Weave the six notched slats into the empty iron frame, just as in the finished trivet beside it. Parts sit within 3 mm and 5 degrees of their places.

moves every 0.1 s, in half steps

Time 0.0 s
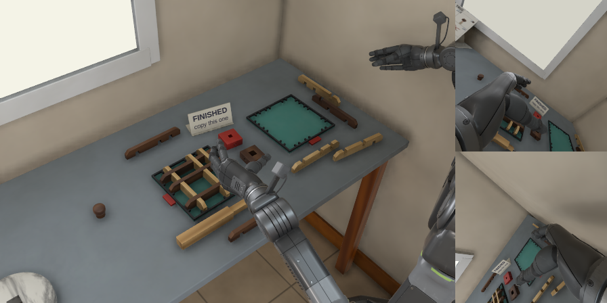C543 R611690550406534506518536592096t515488623i521606624m504606625r487607622l472604602e687721481 L513693455518522596597513478096t515512623i521394624m504394625r487393622l472396602e571719347

R498498500 L498500500
hold
Ri501500500r500489501l500498501
Ri502500500m501500500r500458494l502476507
Rm502500500r502436467l506446496
Rr503448447l507438468
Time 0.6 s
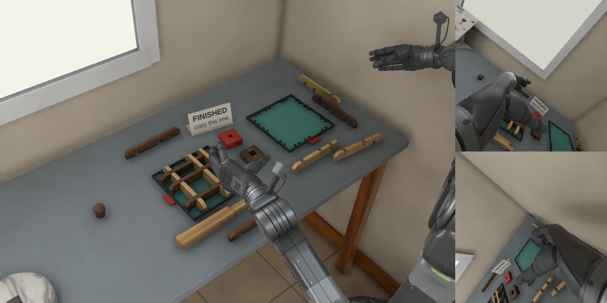C543 R611690550406534506518536592096t515488623i523605624m505606625r488564614l474578609e687721481 L513693455518522596597513478096t515512623i521394624m504394625r487393622l472396602e571719347

Ri501500500r502475456l504461454
Rl502488462
Rl500500484
Ri500498501r500501495l501501494
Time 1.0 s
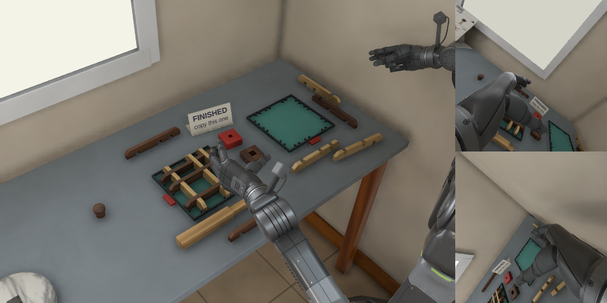C543 R611690550406534506518536592096t515488623i524605624m506606625r490539571l478539563e687721481 L513693455518522596597513478096t515512623i521394624m504394625r487393622l472396602e571719347

R491506496t500506501i500491501m500494500
R480516490498498498500t500511501i500486501m500488500
R461526482495494495500t500511501i500488500m500488500
R442532476491490492500t500513500i500490499m500488500
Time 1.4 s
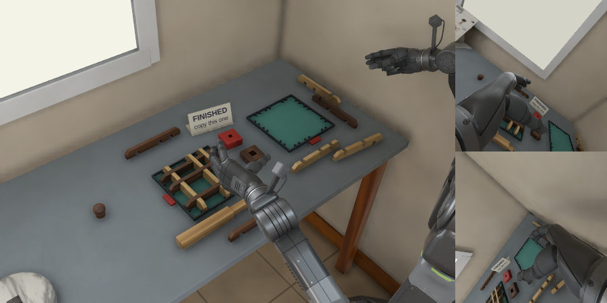C543 R607693548406535503517537591081t515498624i524592626m506596625r490540567l479539559e685722480 L513693455518522596597513478096t515512623i521394624m504394625r487393622l472396602e571719347

R422536472488484489500t500513500i500489500m500488500
R404540468486476487500t500513500i500488500m500488500
R397540466487472485500t500513500i500487500m501488500
R393540464489468485500t500511500i500488500m501488500
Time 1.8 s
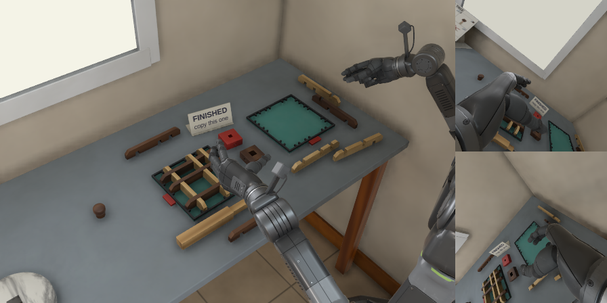C543 R589701541410542486507544590052t515513624i524578625m506581625r490540567l479539559e677722487 L512693455518522596597513479096t515512623i521394624m504394625r487393622l472396602e571719347

R395538464495466487500t500510500i500489500m500488500
R393540464498462489500t500509500i500495500m500489500
R393540464505456495500t500508500i500496500m500495500
R397540464512450502500t500503500m500497500
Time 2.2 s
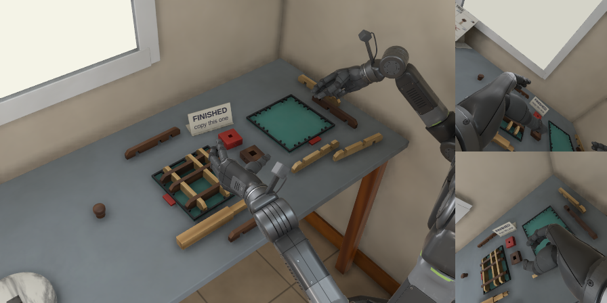C543 R568710533421548463487545588029t515524624i524569625m506568625r490540567l479539559e665721495 L512693455518522596597513479096t515512623i521394624m504394625r487393622l472396602e571719347

R405540466519446508500t500499500i500499500
R419536469525446515500t500504499i500497499m500496499r500500499
R432532472532448521500t500502500i500499500m500499500
R448528477533450527500t500505499i500498500m500498499
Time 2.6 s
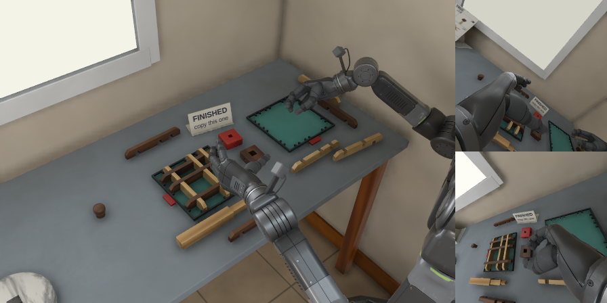C543 R551718525434550444451528582024t515527624i524566625m506566625r490540566l479539559e660719500 L512693455518522596597513479096t515512623i521394624m504394625r487393622l472396602e571719347

R463524482537454530500t501510498i499496499m500496499r500500497l500500498
R474522486536456532500t500499500i500501500m500501500r500501500l500499500
R480520486538458534500r500500501l500500501
R486518489538458534500
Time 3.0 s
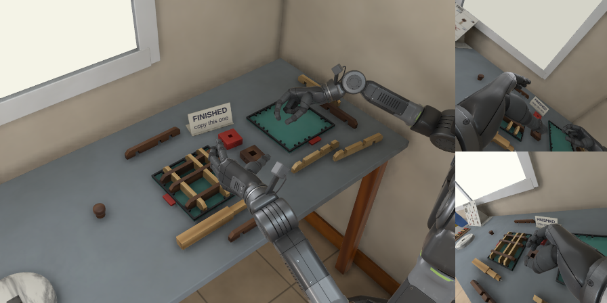C543 R545723521443552437426500567019t515531623i523565625m506565625r490540565l479539559e660717504 L512693455518522596597513478096t515512623i521394624m504394625r487393622l472396602e571719347

R494516491538460534500
R497514493538460534500
R502512492540460535500
R504512493540460535500
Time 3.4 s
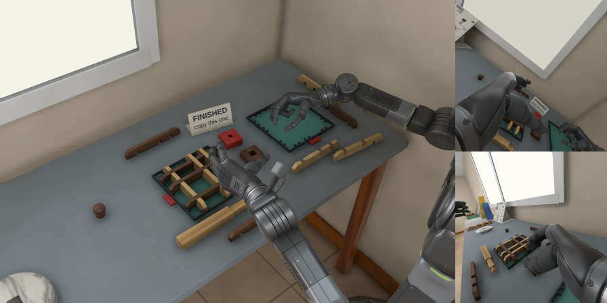C543 R544727519449557435414463535025t515527624i524567625m506567625r490540566l479539560e656716505 L512693455518522596597513478096t515512623i521394624m504394625r487393622l472396602e571719347

R507512493540460535500
R511512494540458535500
R513510495540458535500
R515510495538458532500
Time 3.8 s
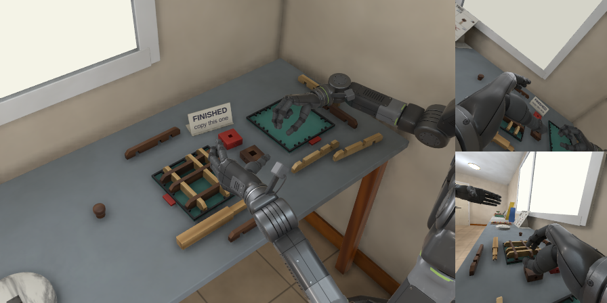C543 R546730518453562438422437497025t515527624i524567625m506567625r490540566l479539560e649715506 L512693455518522596597513478096t515512623i521394624m504394625r487393622l472396602e571719347

R517510495539458530500
R519510496539458530500
R521508498541458531500
R523508499541456531500
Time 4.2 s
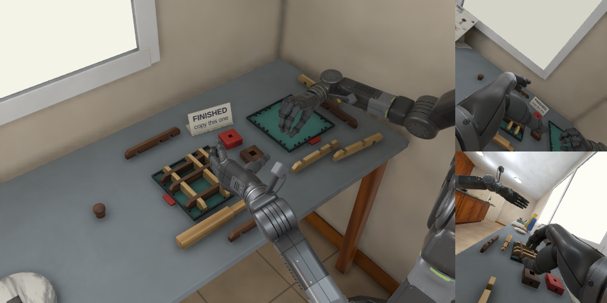C543 R549732517455567441441429463025t515527624i524567625m506567625r490540566l479539560e642710511 L512693455518522596597513478096t515512623i521394624m504394625r487393622l472396602e571719347

R525508499539456528500
R527510497539456528500
R529510498539456527500
R529510498540454525500
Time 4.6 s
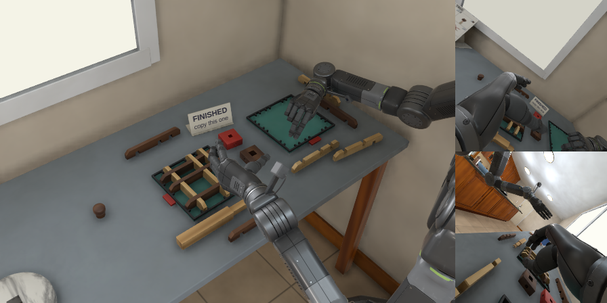C543 R555735518458575449476436427025t515527624i524567625m506567625r490540566l479539560e637705516 L512693455518522596597513478096t515512623i521394624m504394625r487393622l472396602e571719347

R529510498538452524500
R531510500538452524500
R533510501538452522500e505480524
R533510501541452521500e517472534
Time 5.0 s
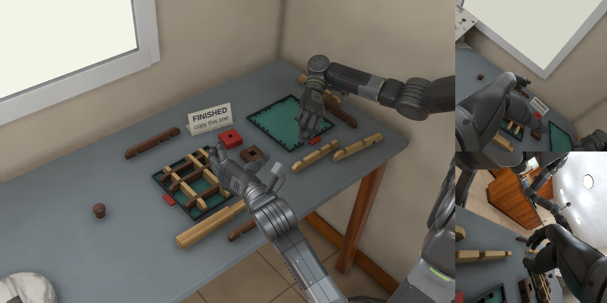C543 R561738518460581456513458410025t515527624i524567625m506567625r490540566l479539560e636701519 L512693455518522596597513478096t515512623i521394624m504394625r487393622l472396602e571719347

R535514499539452520500e522472533
R535516499539450518500e522472531
R533520499536454516500e521478525
R529518500530460512500
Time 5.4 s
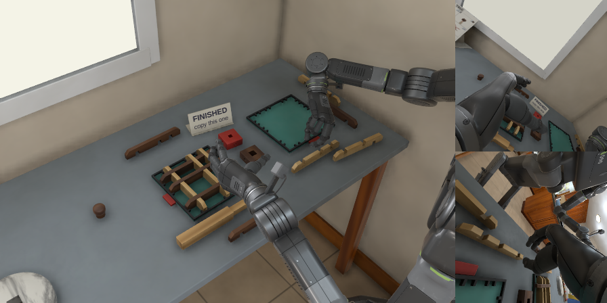C543 R568741519462586466548487413025t515527624i524567625m506567625r490540566l479539560e640696526 L512693455518522596597513478096t515512623i521394624m504394625r487393622l472396602e571719347

R523520499523470509500
R516522499515478505500
R508518500507488504500
hold
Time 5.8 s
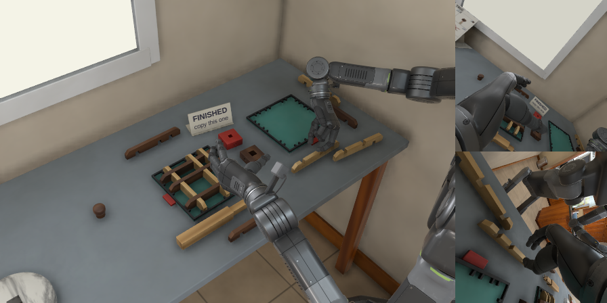C543 R572746519463588470562499422025t515527624i524567625m506567625r490540566l479539560e642695527 L512693455518522596597513478096t515512623i521394624m504394625r487393622l472396602e571719347

hold
R500498498
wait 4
R500496498
R500496498502500500500
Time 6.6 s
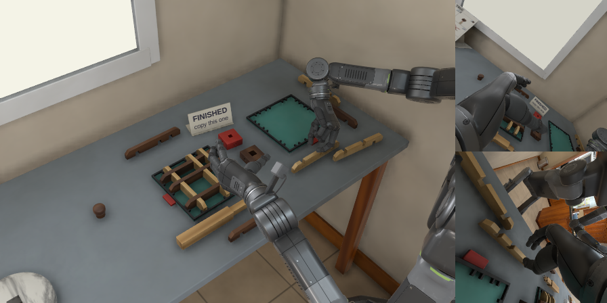C543 R572746519463588470562500422025t515527624i524567625m506567625r490540566l479539560e642695527 L512693455518522596597513478096t515512623i521394624m504394625r487393622l472396602e571719347

hold
hold
R505520497
R507540495
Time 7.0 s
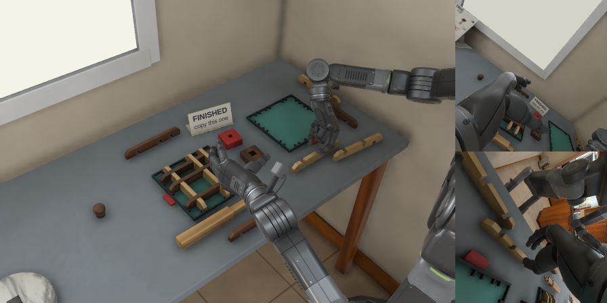C543 R572749519463588471562500422025t515527624i524567625m506567625r490540566l479539560e642696526 L512693455518522596597513478096t515512623i521394624m504394625r487393622l472396602e571719347

R505550495
R500542498
R500528498
R502514500
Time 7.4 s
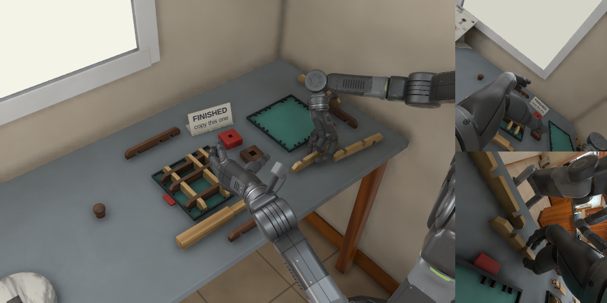C543 R572756518463588471562500422025t515527624i524567625m506567625r490540566l479539560e641698524 L512693455518522596597513478096t515512623i521394624m504394625r487393622l472396602e571719347

R502506498
hold
R500498498
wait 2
Rt500506501i498497500m498496500
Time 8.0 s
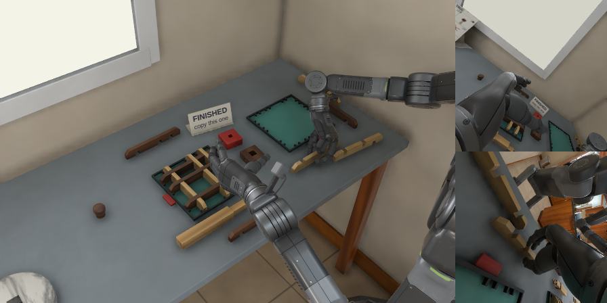C543 R573757518463588471562500422025t515527624i524567625m506567625r490540566l479539560e641698524 L512693455518522596597513478096t515512623i521394624m504394625r487393622l472396602e571719347

Ri498495499m498495499
Rt500506501i499494499m498495499
Rt501509499i500494498m499494498
Rt502511498i500494499m500495499
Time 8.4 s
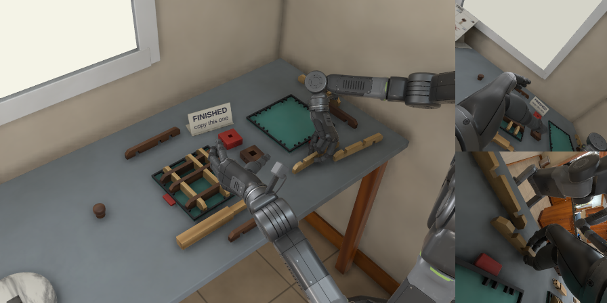C543 R572757518463588471562500422012t515534625i522561624m504561624r490540566l479539560e641698524 L512693455518522596597513478096t515512623i521394624m504394625r487393622l472396602e571719347

Ri499495499m500495499
Rt501513497m500495499
Rt501514496i499494498m500494498
Rt500514496i499493498
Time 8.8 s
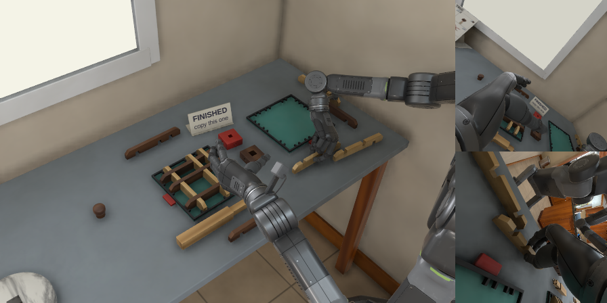C543 R572757518463588471562500422008t516537625i521560624m504559624r490540566l479539560e641698524 L512693455518522596597513478096t515512623i521394624m504394625r487393622l472396602e571719347

Rt500515496
Rt499515495
Ri500493497
hold
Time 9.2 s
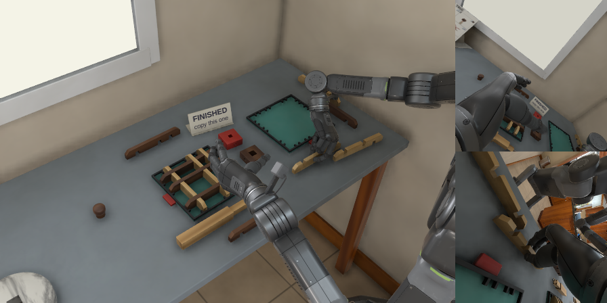C543 R573757518463588471562500422007t515537625i521560625m504559624r490540566l479539560e641698524 L512693455518522596597513478096t515512623i521394624m504394625r487393622l472396602e571719347

R500488498
R500468498
R500438500
R500412502e514470530
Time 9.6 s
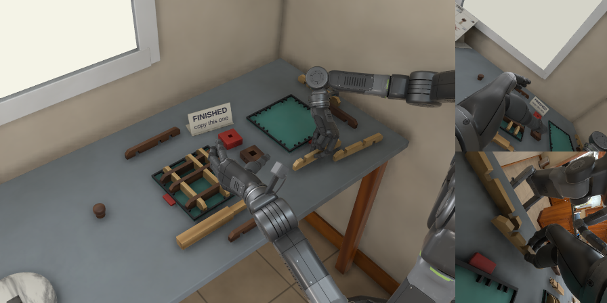C543 R572753518463588471562500422007t514537625i521560624m504559624r490540566l479539560e643697525 L512693455518522596597513478096t515512623i521394624m504394625r487393622l472396602e571719347

R500406500e513460535
R502424498e509468526
R502450498
R500478498498500500500
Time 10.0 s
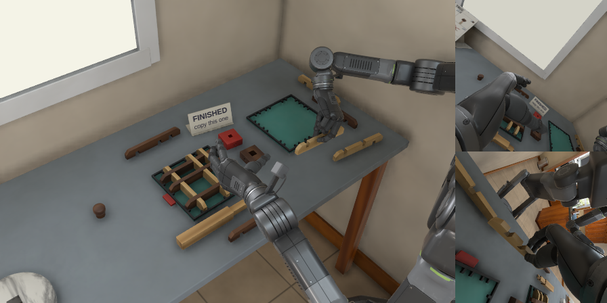C543 R572737518463588471562501422007t514537625i522560624m504559624r490540566l479539560e645691531 L512693455518522596597513478096t515512623i521394624m504394625r487393622l472396602e571719347

R500492500
hold
hold
R500510498502500498500
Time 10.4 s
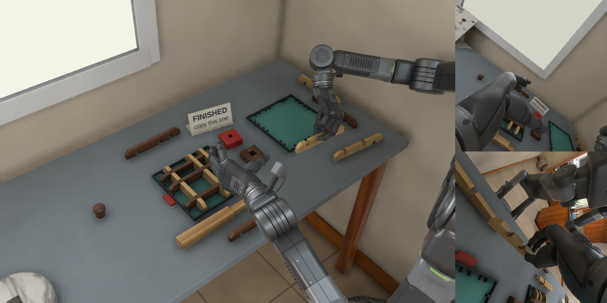C543 R572735518463588471562500422007t514537625i522560624m504559624r490540566l479539560e645691531 L512693455518522596597513478096t515512623i521394624m504394625r487393622l472396602e571719347

R498524498507500495500
R498542498509500494500
R496552499509500496500
R498564500507500497500
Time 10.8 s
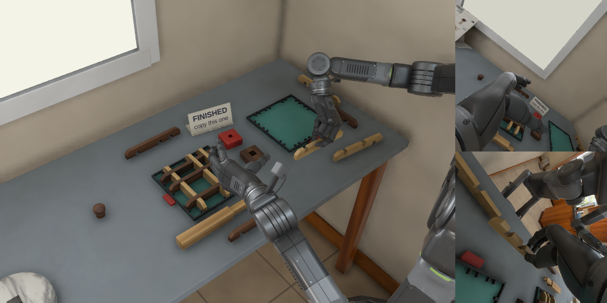C543 R572743518466591475562502422007t514537625i522560624m504559624r490540566l479539560e643692529 L512693455518522596597513478096t515512623i521394624m504394625r487393622l472396602e571719347

R500564500505500497500
R502542498
hold
R500498500
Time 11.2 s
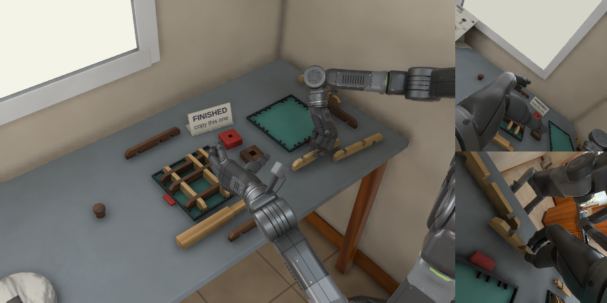C543 R572752519468592477562502422007t514537625i522560624m504559624r490540566l479539560e641695527 L512693455518522596597513478096t515512623i521394624m504394625r487393622l472396602e571719347

hold
hold
R500504498502500500500
R500512498
R500514498
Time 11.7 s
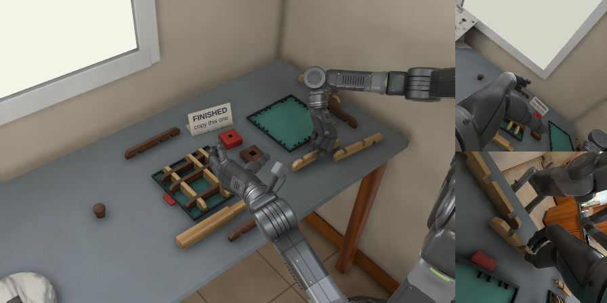C543 R572754519467592478562503422007t514537625i522560624m504559624r490540566l479539560e641695526 L512693455518522596597513478096t515512623i521394624m504394625r487393622l472396602e571719347

R500512500502498500500
R500506500
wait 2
Rt500503499i500496499m500497499
Rt500501500i500500501m500499500
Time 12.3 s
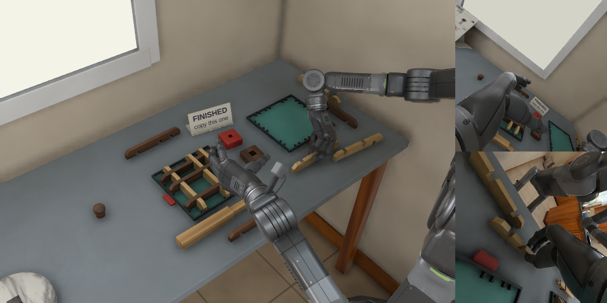C543 R572755519467592478563504422008t514536625i522559624m504559624r490540566l479539560e640695526 L512693455518522596597513478096t515512623i521394624m504394625r487393622l472396602e571719347

Rt500499500i500501500m500501500
Rt500499500i500502500m500502500
R500500498t500499500i500503500m500503500
Rt500498500i500503500m500503500
Rt500498500
Rt500497499
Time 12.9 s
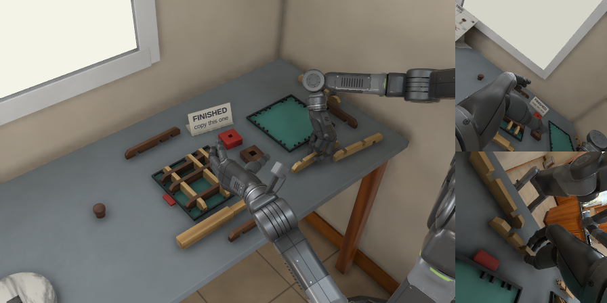C543 R572756519467592478563504422015t514533625i522563624m504563625r490540566l479539560e640695526 L512693455518522596597513478096t515512623i521394624m504394625r487393622l472396602e571719347

Rt501496499i501500500m501499500
Rm502499500
Rt501498500i502499501m502500501
hold
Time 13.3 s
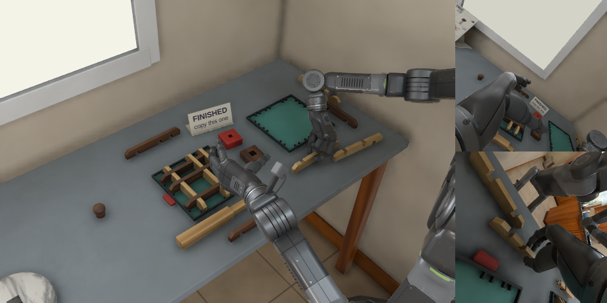C543 R572756519467592478563504422018t514530625i523563625m505563625r490540566l479539560e640695526 L512693455518522596597513478096t515512623i521394624m504394625r487393622l472396602e571719347

hold
hold
hold
R504504501491502504500t500497500i500504500m500503500
R504508501482502509500
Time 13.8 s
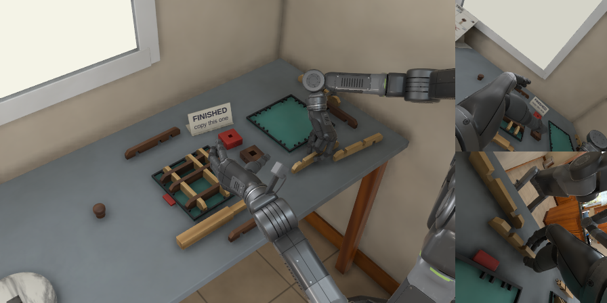C543 R572756519466591476563503422019t515529625i524563625m506564626r490540566l479539560e640696526 L512693455518522596597513478096t515512623i521394624m504394625r487393622l472396602e571719347

R504508501484500507500
R502502500
R502500500500500502500
hold
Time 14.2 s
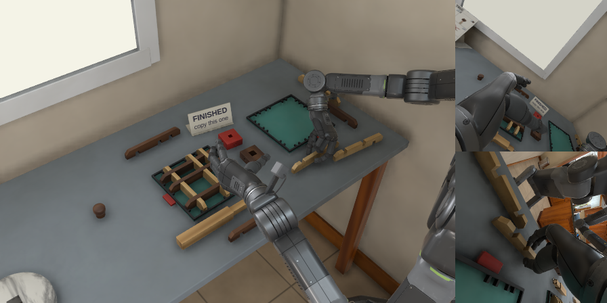C543 R572757519463588470563499422025t514527625i524567625m506566626r490540566l479539560e640696525 L512693455518522596597513478096t515512623i521394624m504394625r487393622l472396602e571719347

hold
Rt501508500i498497500m498495499
Ri498494499m498494498
Rt501508500i498494499m499494498
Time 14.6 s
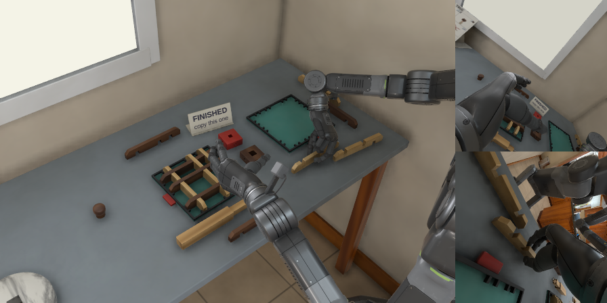C543 R572757519463588470562500422016t515532625i522564625m504563625r490540566l479539560e641697525 L512693455518522596597513478096t515512623i521394624m504394625r487393622l472396602e571719347

Rt501510499i499493498m500494498
Rt501509498i499494498m500495498
Rt502513496i500494498m500495498
R500498498t501514496i500494498m500495498
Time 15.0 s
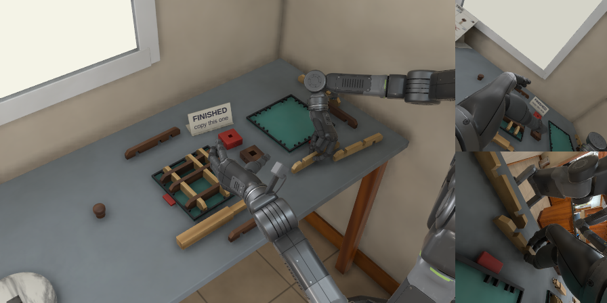C543 R572757519463588470562500422008t516536625i521560624m504559624r490540566l479539560e641696525 L512693455518522596597513478096t515512623i521394624m504394625r487393622l472396602e571719347

Rt500514496
hold
Rt499515495
hold
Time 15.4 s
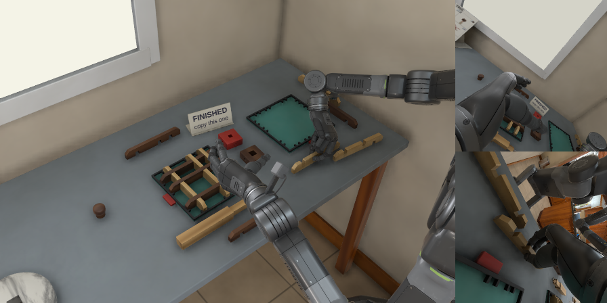C543 R572757519463588470562500422007t516537625i522560624m504559624r490540566l479539560e641697525 L512693455518522596597513478096t515512623i521394624m504394625r487393622l472396602e571719347

hold
R500476498
R500452498
R500422500
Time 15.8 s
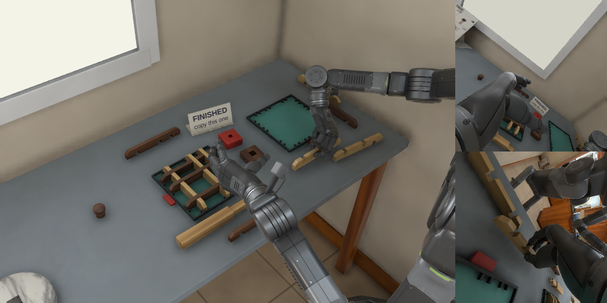C543 R572753519463588470562500422007t515538625i522560624m504560624r490540566l479539560e642696526 L512693455518522596597513478096t515512623i521394624m504394625r487393622l472396602e571719347

R500406500
R502412500e512472523
R500434498e506470522
R500464498e503480515
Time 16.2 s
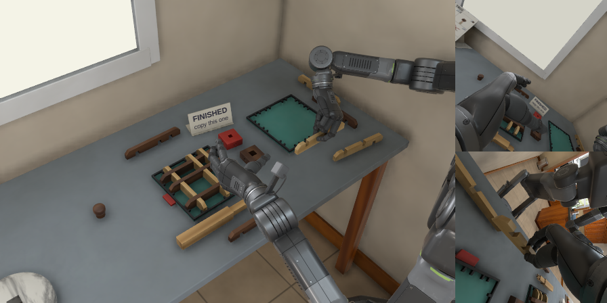C543 R572735519463588471562500422007t515538625i522560624m504560624r490540566l479539560e644690531 L512693455518522596597513478096t515512623i521394624m504394625r487393622l472396602e571719347

hold
hold
hold
hold
B501502499
